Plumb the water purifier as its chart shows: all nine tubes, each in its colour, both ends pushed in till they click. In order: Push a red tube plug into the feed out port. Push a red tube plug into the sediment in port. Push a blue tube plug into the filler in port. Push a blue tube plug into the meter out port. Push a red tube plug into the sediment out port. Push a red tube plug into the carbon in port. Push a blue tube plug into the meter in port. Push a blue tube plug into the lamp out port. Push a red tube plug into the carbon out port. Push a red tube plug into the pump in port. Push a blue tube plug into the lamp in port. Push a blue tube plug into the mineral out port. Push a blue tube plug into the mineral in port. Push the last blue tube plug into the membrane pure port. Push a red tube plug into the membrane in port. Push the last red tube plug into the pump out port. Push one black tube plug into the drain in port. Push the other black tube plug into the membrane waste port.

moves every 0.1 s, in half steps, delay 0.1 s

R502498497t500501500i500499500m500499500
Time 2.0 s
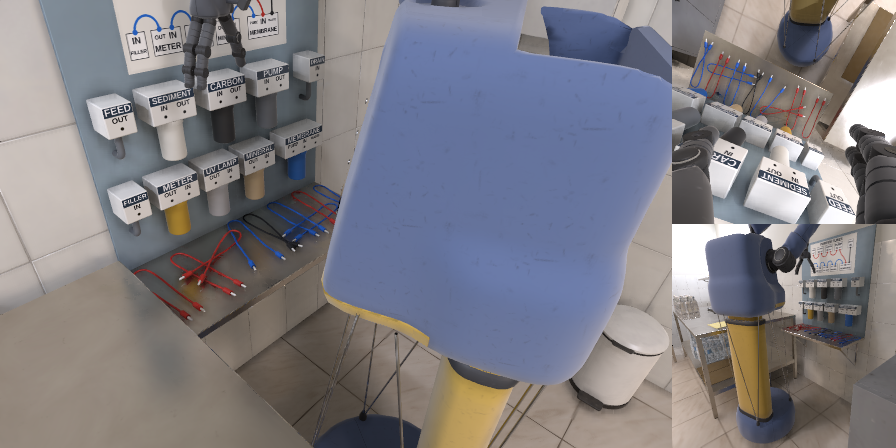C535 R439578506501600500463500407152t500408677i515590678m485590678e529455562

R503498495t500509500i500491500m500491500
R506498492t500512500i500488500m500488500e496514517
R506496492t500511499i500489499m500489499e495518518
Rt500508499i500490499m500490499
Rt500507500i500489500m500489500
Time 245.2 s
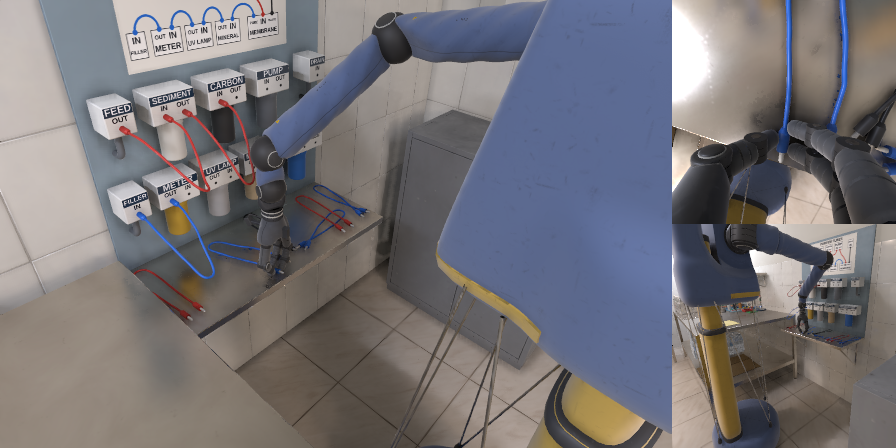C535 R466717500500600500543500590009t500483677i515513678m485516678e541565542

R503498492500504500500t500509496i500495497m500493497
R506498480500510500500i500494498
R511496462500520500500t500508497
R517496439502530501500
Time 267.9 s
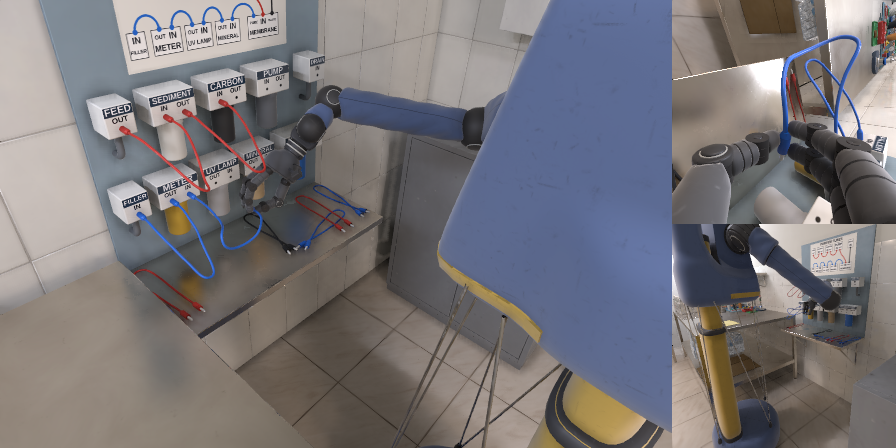C535 R450671510444573461434432467007t500485676i515513678m485515678e608624547

R418472558549472499500
R431478548542478499500
R455488530530486499500
R476492515517494500500
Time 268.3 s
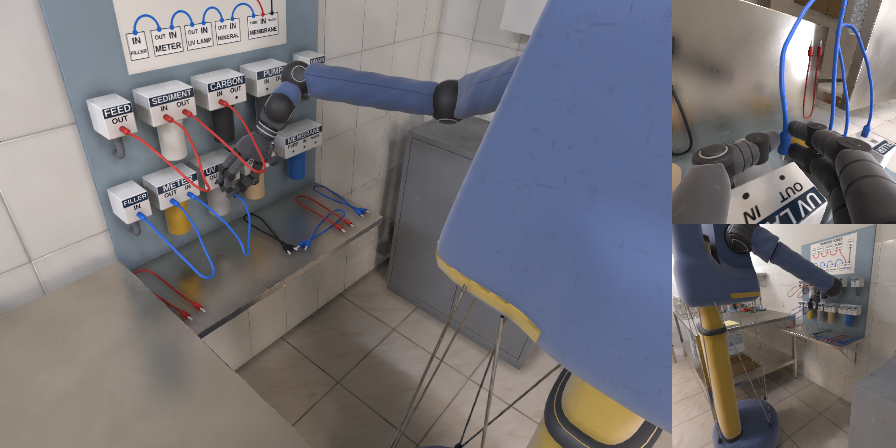C535 R434667523451584477445449434007t500485676i515513678m485515678e583605552

R489496505
R497496498503500499500
hold
hold
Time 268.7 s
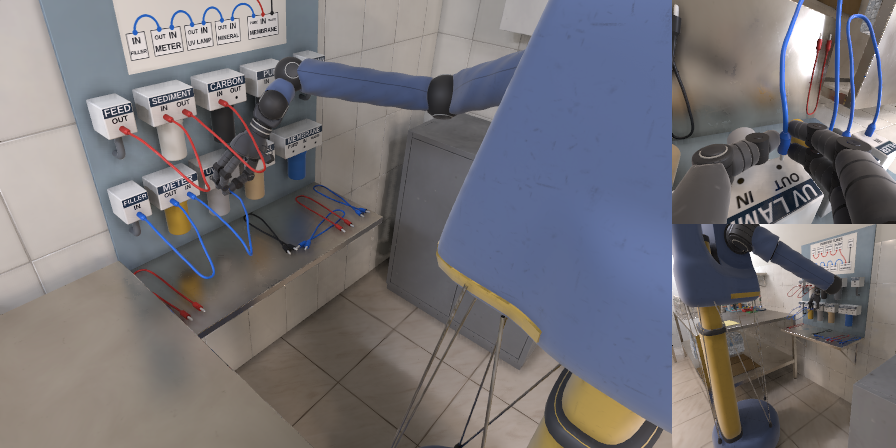C535 R432666524451585479445451432007t500485676i515513678m485515678e581604552

hold
hold
hold
hold
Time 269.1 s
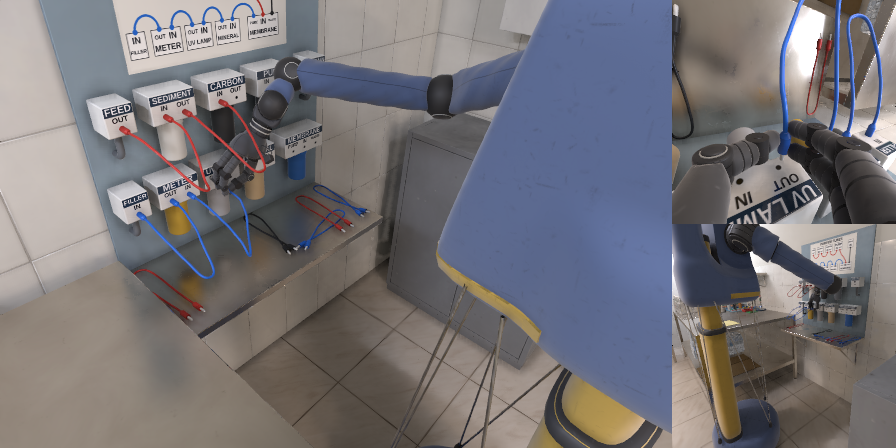C535 R432666524451585479445452432007t500485676i515513678m485515678e581604552

hold
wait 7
R496500502
R493500507502498501500
R492500509
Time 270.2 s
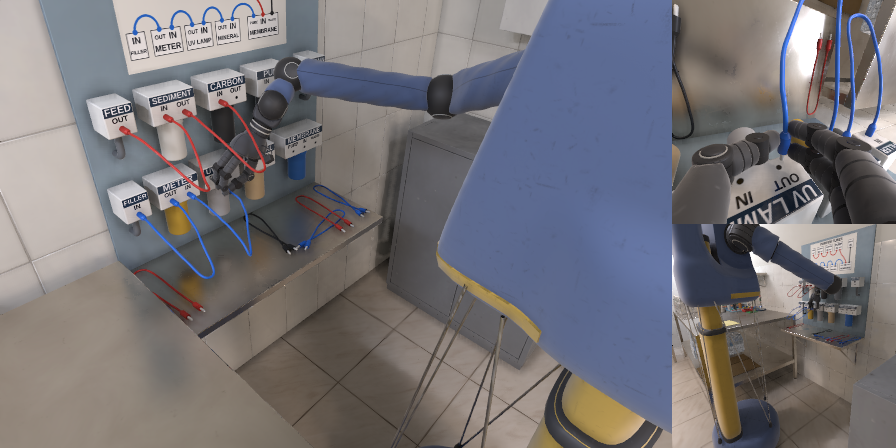C535 R432667524451585479445452432007t500485676i515513678m485515678e581604552

R493500507502498501500
R492500504
R493498503
R495496504
